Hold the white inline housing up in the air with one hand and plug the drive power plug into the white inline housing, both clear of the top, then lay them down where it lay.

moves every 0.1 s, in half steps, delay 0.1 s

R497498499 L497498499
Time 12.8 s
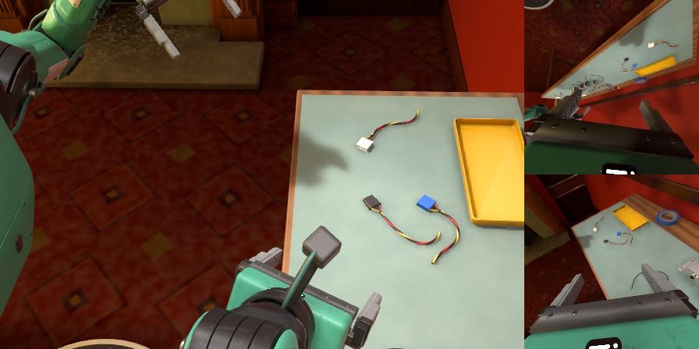C548 R509635334535562570587505452110e461641215 L470626438556564447579479558110e383661486

L501498497
L513502495498502501500
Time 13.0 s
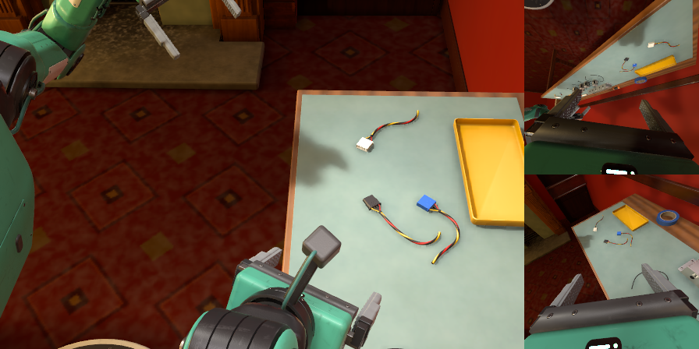C548 R509635334535562570587505452110e461641215 L470626438556564447579479558110e383661486

L531508490495504503500
L551518485490504508500
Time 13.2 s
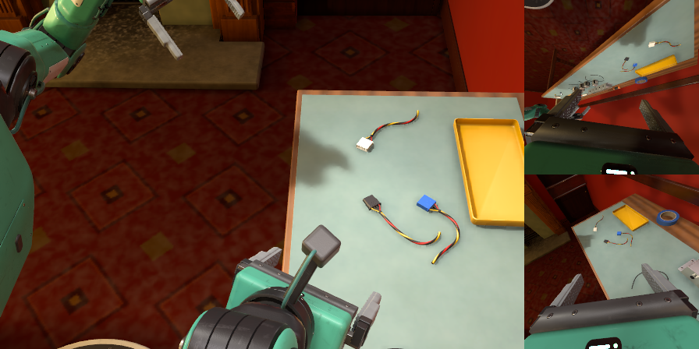C548 R509635334535562570587505452110e461641215 L473627437554563445580481557110e384660487

L568528483490504510500
L579542481490502510500e538466520
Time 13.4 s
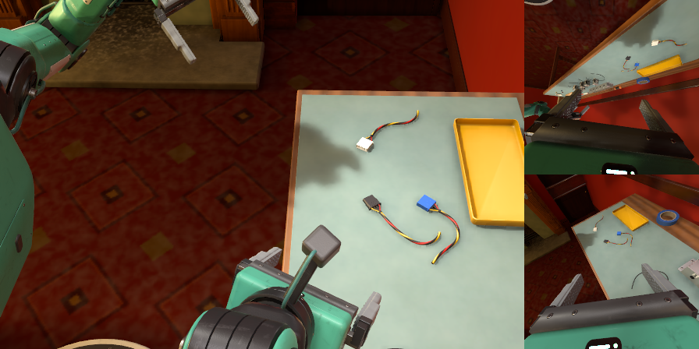C548 R509635334535562570587505452110e461641216 L481629435551563442582486556110e387656489

R498498497 L579552481491500512500e538470518
L572558485493498513500
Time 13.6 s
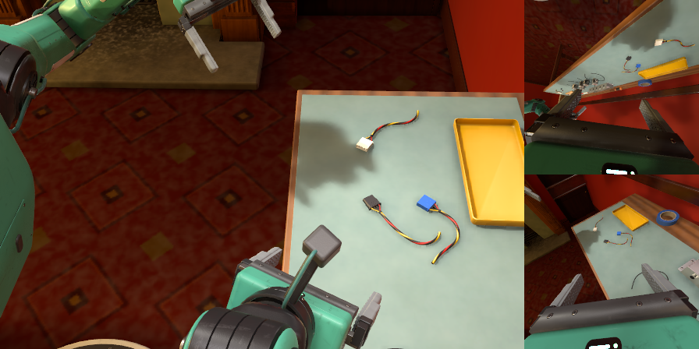C548 R509635334535562570587505452110e461641215 L489635434548563439582492556110e391653491

L560558489497498511500
L544550494499498507500
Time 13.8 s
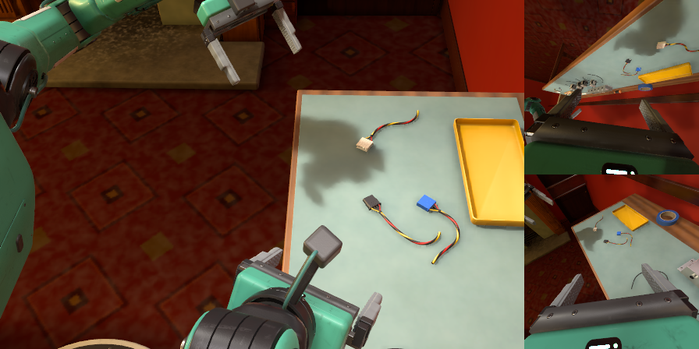C548 R509635334535562570587505452110e461640215 L496641433545565438582497557110e394650493

L526532497500498504500
L509514500
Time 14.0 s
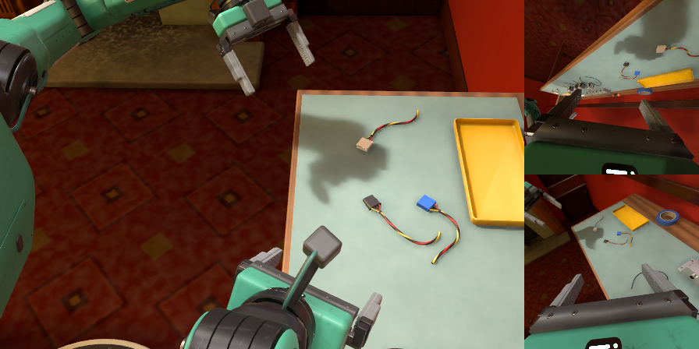C548 R509635334535562570587505452110e461641215 L500645432544565438582499557110e395648493

L499502498500498500500
hold
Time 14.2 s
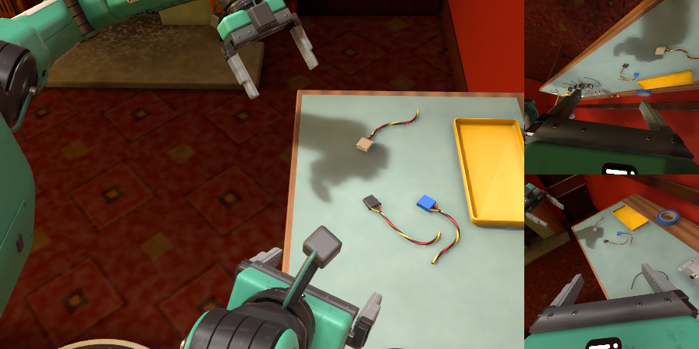C548 R509635334535562570587505452110e461641215 L500646432544565438582499557110e395648493

hold
L499498498
hold
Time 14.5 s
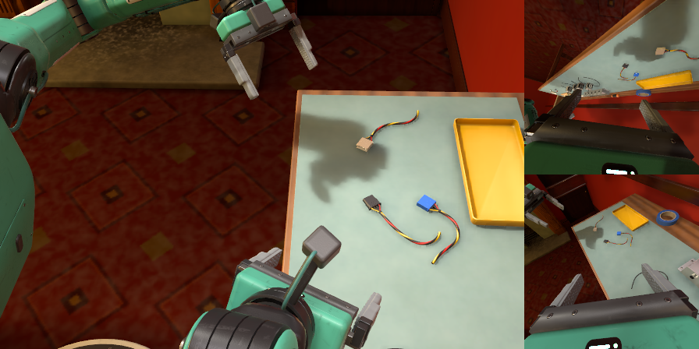C548 R509635334535562570587505452110e461641215 L500646432544565439582499558110e395648493

L505506493503500501492
L522524481507502505500
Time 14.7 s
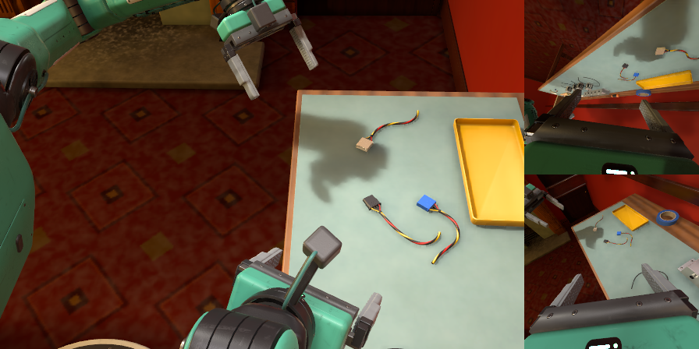C548 R509635334535562570587505452110e461641215 L500646432544566439582499558106e396647494

L538542470511504508488
L545550466514504508500
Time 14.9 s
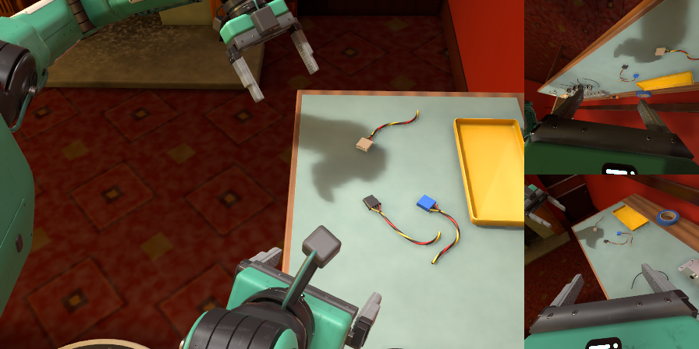C548 R509635334535562570587505452110e461641215 L503649430542568440582499557092e400640496

L544552464514504508489
L539546471513502507500
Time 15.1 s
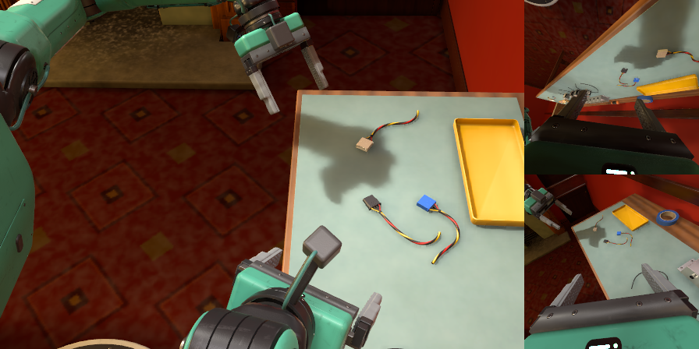C548 R509635334535562570587505452110e461641215 L509655426539573443583499555080e407626499

L531540478513502507500e578302493
L530536481512502505500e586332473
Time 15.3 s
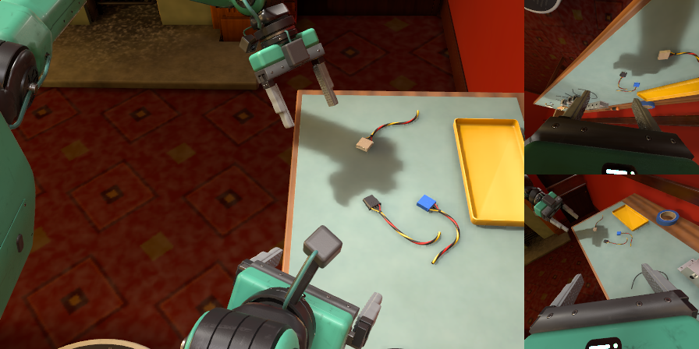C548 R509635334535562570587505452110e461641215 L513660423536576446584499554079e414606499

L533538473510502506489
L546548468513504507500
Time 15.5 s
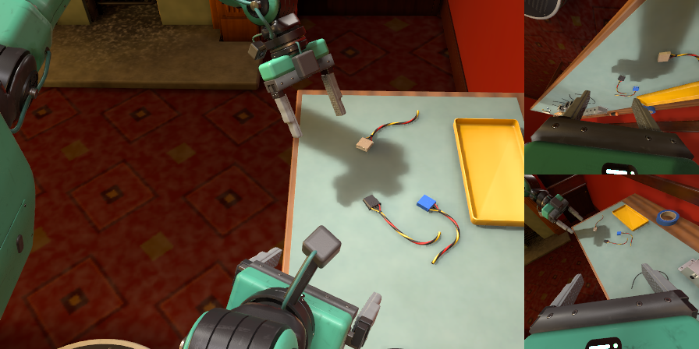C548 R509635334535562570587505452110e461641215 L516664421534579449584499554069e424592495

L555560458517506509489
R499500498 L559566453517506511500
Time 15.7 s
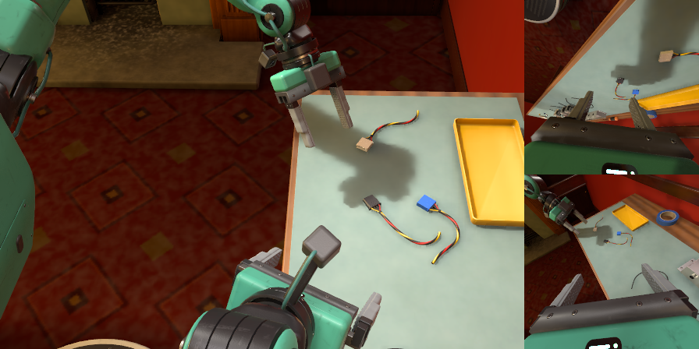C548 R509635334535562570587505452110e461641215 L521670418530582452585499552058e437584488

L559564453517504511491
L552558457517504509500
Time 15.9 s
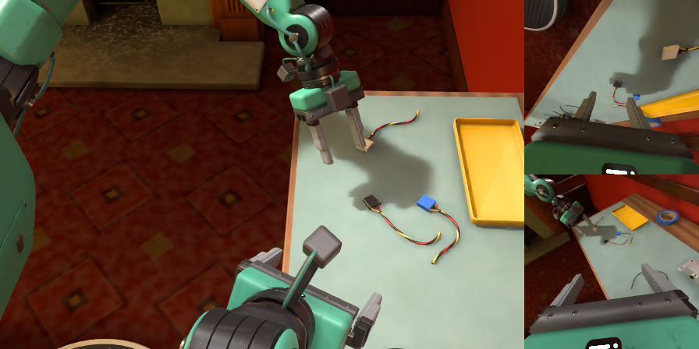C548 R509636334535562570587505452110e461641215 L528677413525587457586500550049e451580479

L541546463513504507500
L522526478506502503500
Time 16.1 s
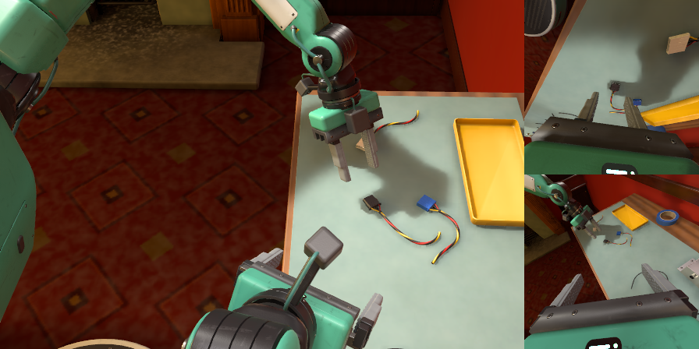C548 R509636334535562570587505452110e461641215 L533683408522590462587500549048e460580471

L508506493503500501500
hold
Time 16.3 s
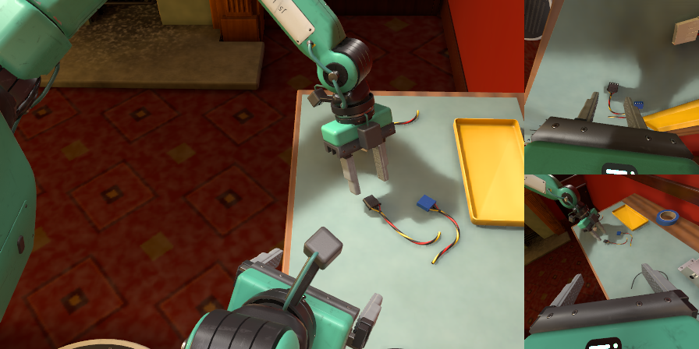C548 R509636334535562570587505452110e461641215 L535686407520591463587500548048e462580470

hold
hold
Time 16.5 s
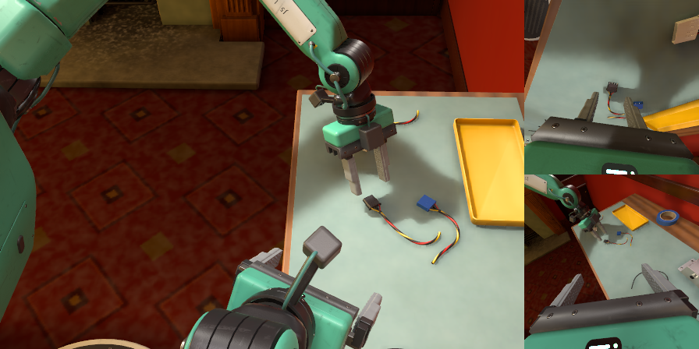C548 R509635334535562570587505452110e461641215 L535685407521591463587500549048e462580470

hold
hold
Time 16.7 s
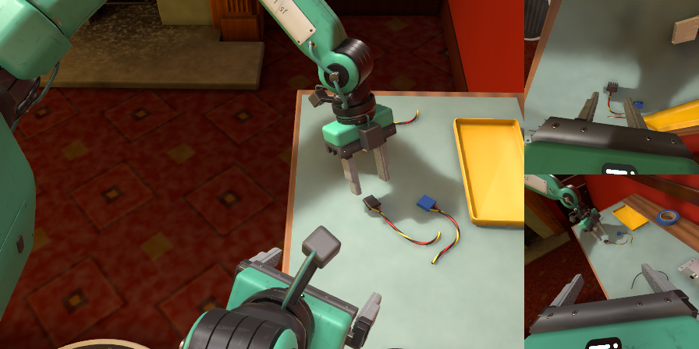C548 R509635334535562570587505452110e461641215 L535685407521591463587500549048e462580470

hold
L495496498
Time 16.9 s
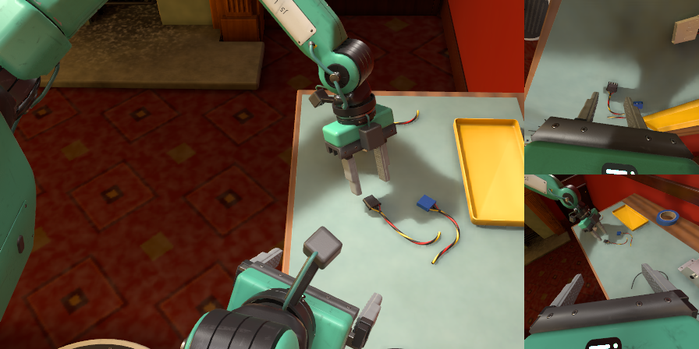C548 R509635334535562570587505452110e461641215 L535685407521591463587500549048e462580470

hold
hold
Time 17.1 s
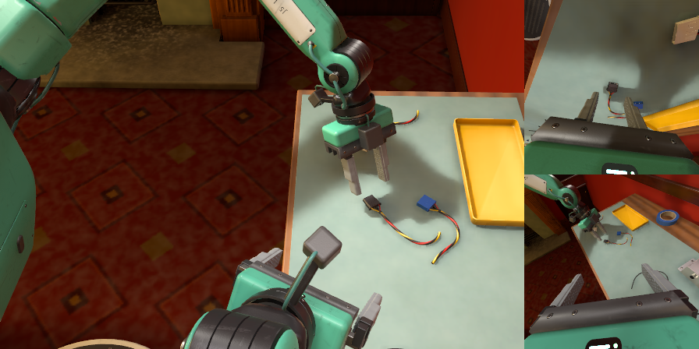C548 R509635334535562570587505452110e461641215 L535685407521591463587500549048e462580470

L498500497500500500496
L501516493
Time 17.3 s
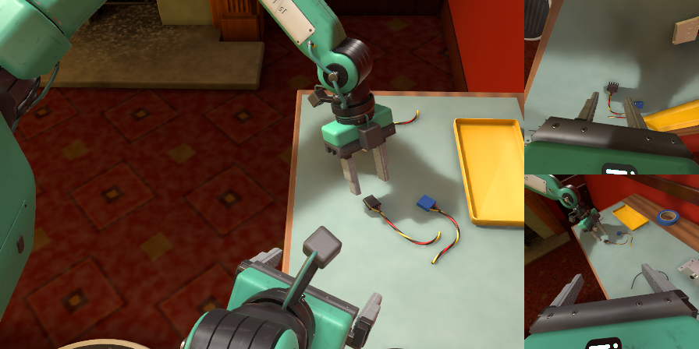C548 R509635334535562570587505452110e461641215 L535685407521591463587500549047e462580470

L504534486500500500493
L506538485
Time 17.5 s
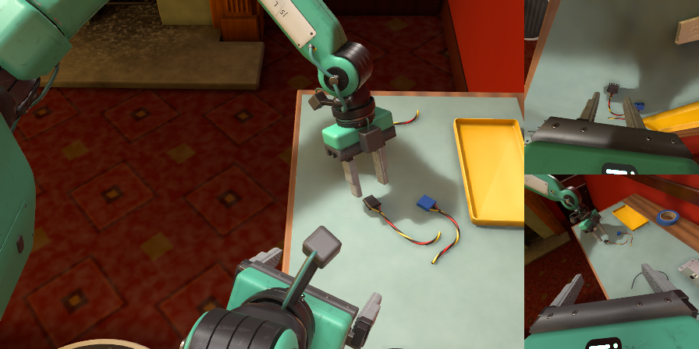C548 R509635334535562570587505452110e461641215 L536689406520591463587500549040e464582468

L503532489500500500497
L500522496
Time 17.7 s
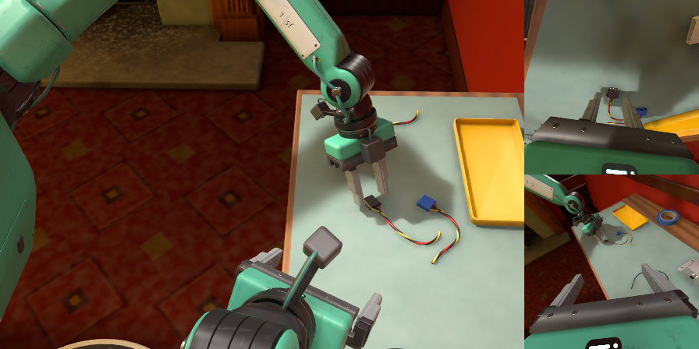C548 R509636334535562570587505452110e461641215 L536693404520591463587500549037e467583467

L496514497
L499506498
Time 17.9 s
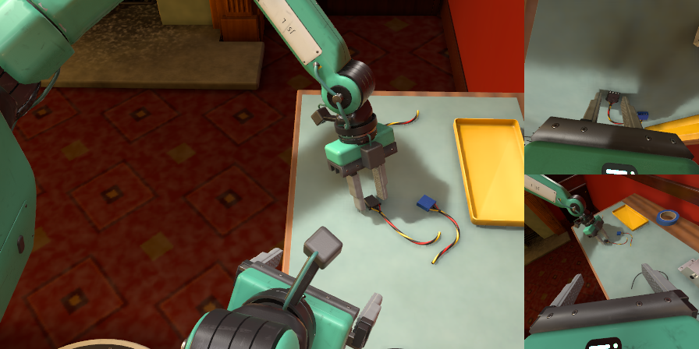C548 R509635334535562570587505452110e461641215 L536694404520591463587500549037e467584466

hold
hold
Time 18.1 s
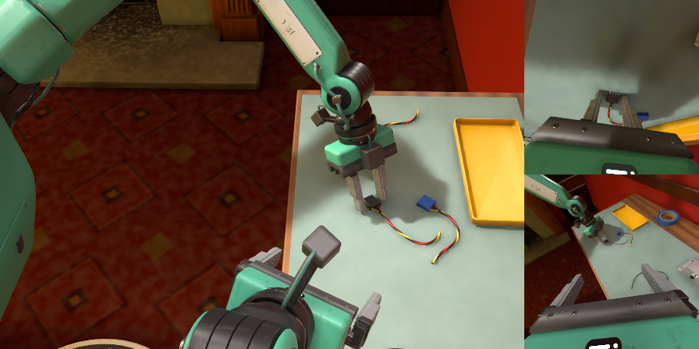C548 R509635334535562570587505452110e461641215 L536694404520591463587500549037e467585466

hold
hold
R497498499 L500500500499500498495
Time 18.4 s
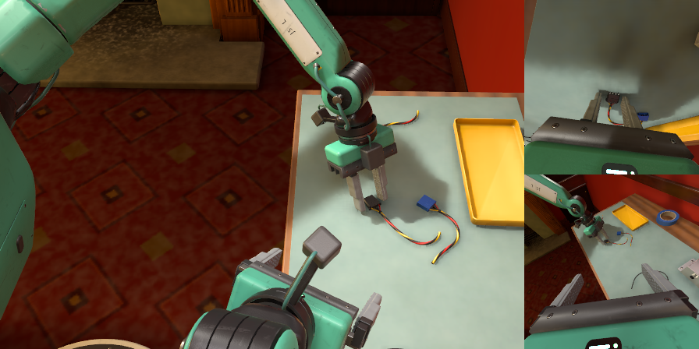C548 R509635334535562570587505452110e461641215 L536695404520591463587500549037e467585466

L502498499499500498492
hold
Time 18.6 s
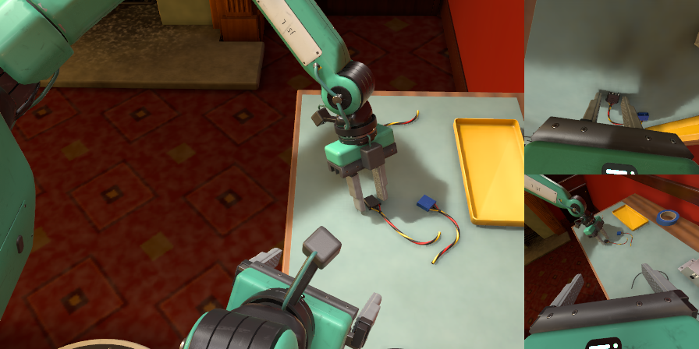C548 R509635334535562570587505452110e461641215 L537694404520590463587500548029e467585467

L502498499
L499498498500500500471
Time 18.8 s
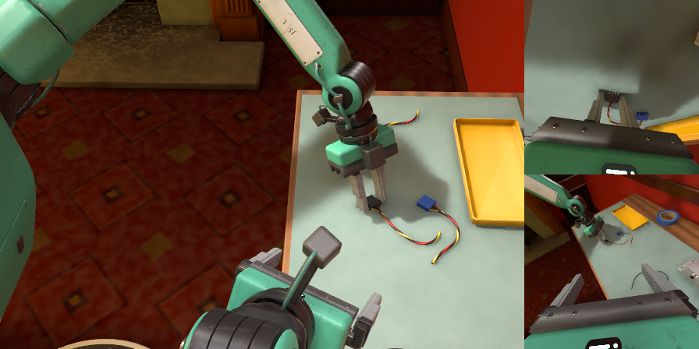C548 R509635334535562570587505452110e461641215 L537694404520590463587500549029e467585467

hold
hold
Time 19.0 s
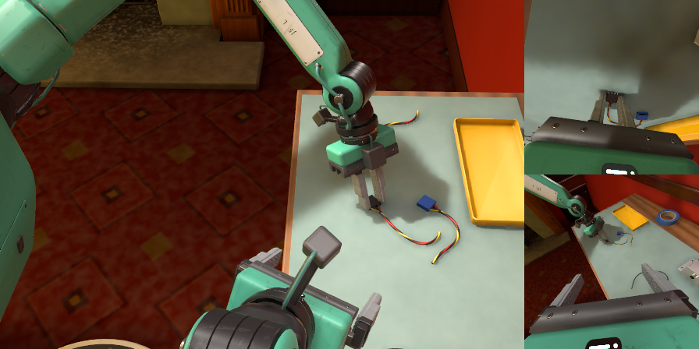C548 R509635334535562570587505452110e461641215 L537694404520590462587501549021e467585467

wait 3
L497494499
L494480497502502499500
R498502501500498500491 L487466489502506499500
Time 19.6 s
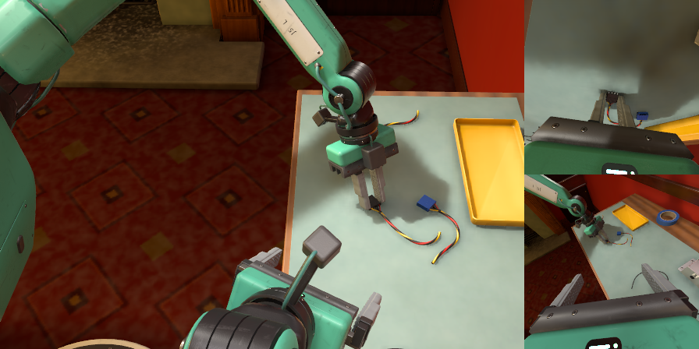C548 R509635334535562570587505452110e461641215 L537694404520590463587501548021e467584467

R502522520497488499500 L461470467500516500500
R506546540492476498489 L435484445500526500500
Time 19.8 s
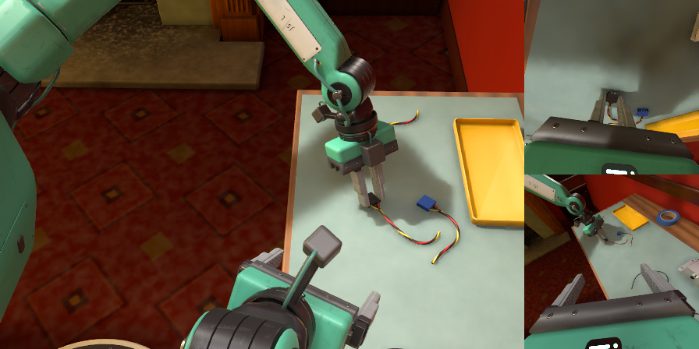C548 R509636334534563570588505453101e462641217 L535690403520591463589500546021e466582467

R511564556488466500500 L426498436500530500500
R513568559488464500489 L430506440501530502500
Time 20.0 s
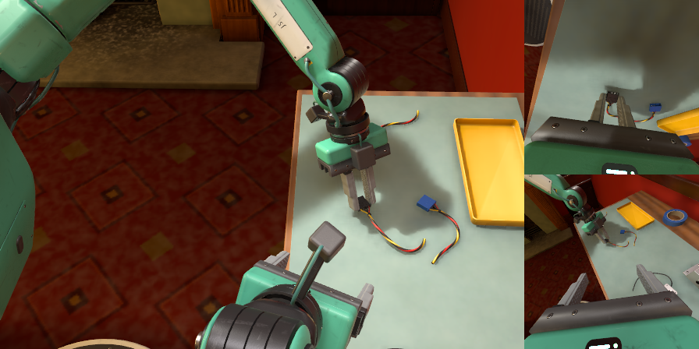C548 R510642339527565571592503462090e465643222 L528689397516591461593499536021e466580466

R513570559488464500500 L454516462499520503500
R511570560487464498489 L480524484
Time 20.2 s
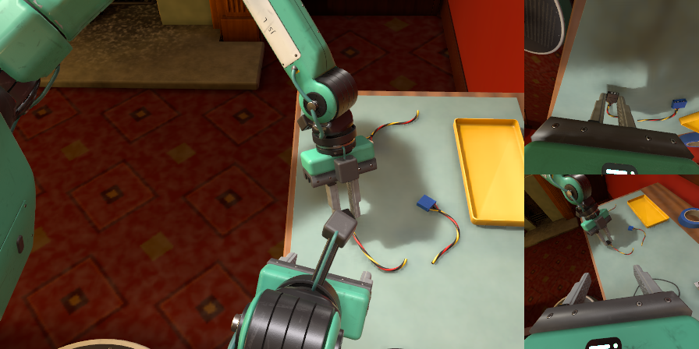C548 R512649346517568571597502475079e468645228 L521691391511591460596500527021e467580465

R511570560487464498500 L494522497
R513568559489464497490 L497514499
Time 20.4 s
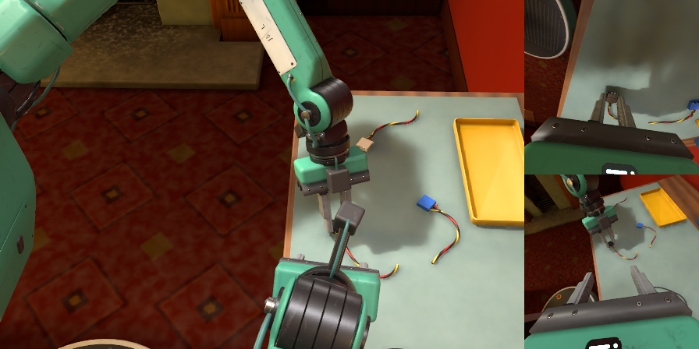C548 R513657352508571569599500488068e471647235 L520694390510591459597501525021e468582464

R512568558489464497500 L497506499
R511568556487464498490
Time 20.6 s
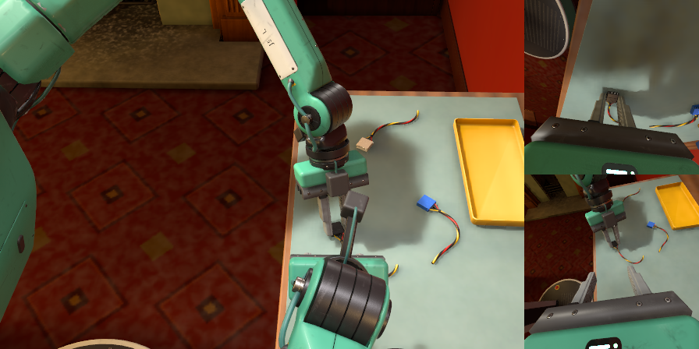C548 R515664359500574567600499501058e474648243 L520694390510591459597500525021e468582464

R513566552488466500500
R512558546490470499500
